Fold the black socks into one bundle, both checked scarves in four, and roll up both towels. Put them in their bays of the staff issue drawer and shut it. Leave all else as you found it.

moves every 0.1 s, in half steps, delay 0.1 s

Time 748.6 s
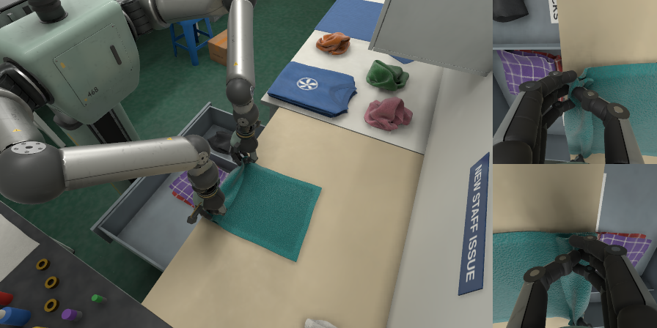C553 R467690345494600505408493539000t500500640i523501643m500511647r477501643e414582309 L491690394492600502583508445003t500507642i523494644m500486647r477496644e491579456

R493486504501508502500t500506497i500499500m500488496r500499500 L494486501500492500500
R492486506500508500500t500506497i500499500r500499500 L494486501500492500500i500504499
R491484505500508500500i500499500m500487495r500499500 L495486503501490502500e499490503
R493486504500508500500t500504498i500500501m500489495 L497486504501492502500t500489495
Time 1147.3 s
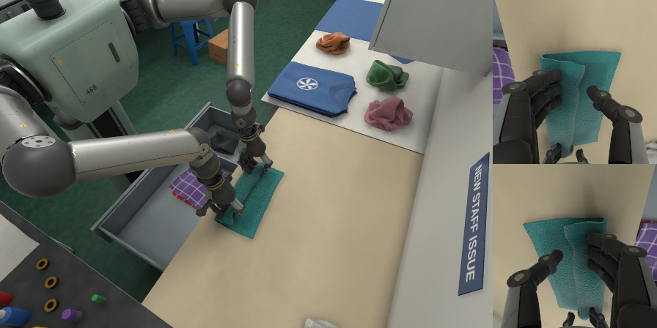C553 R482690345519598493414520547034t500473645i523526647m500525647r477526647e417582312 L504690384516598488587480454035t500527645i523474646m500474647r477474646e492582457

R498482501503500505500i500498500 L498482501503500505500i500501500
R498482501503500505500r500499500 L498482501504500507500r500500501
R498484501504500507500i500500499 L498484501504500507500r500499500
R500484500504500507500r500501500 L499484498503500505500
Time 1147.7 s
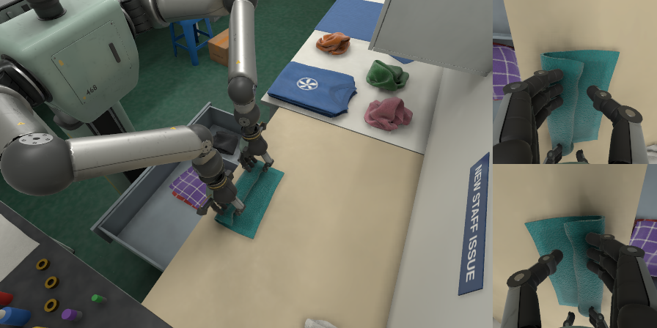C553 R482687345515599495413515547033t500473645i523524647m500525647r477524647e417580312 L504687384512599491587485454034t500527645i523475646m500475647r477476646e492580457

R500484500503498505500i500501500 L499484498503500505500
R495486503503498505500 L494484501503500505500
R486490508503500505500 L486490508503500505500
R481494510503500505500 L479496511503500505500
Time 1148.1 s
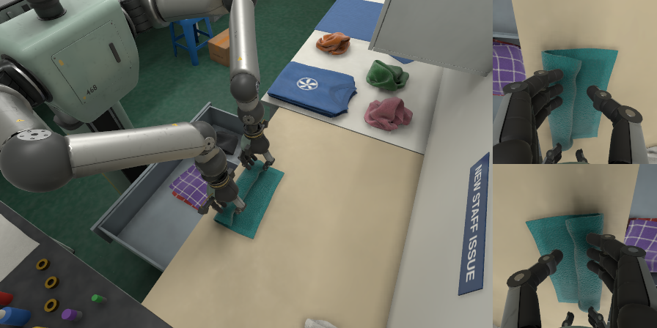C553 R482684346510599498412510547033t500473645i523525647m500525647r477525647e417579313 L504684384508599493588490453034t500527645i523475646m500475647r477475646e491578456

R479496511503500505500 L479496511503500505500r500501500
R479498511503500505500 L479496511503500505500
R479498511503500505500 L477498512504500507500
R478496510503500505500t500501500i500499500r500499500 L479498511504500507500t500499499i500501500
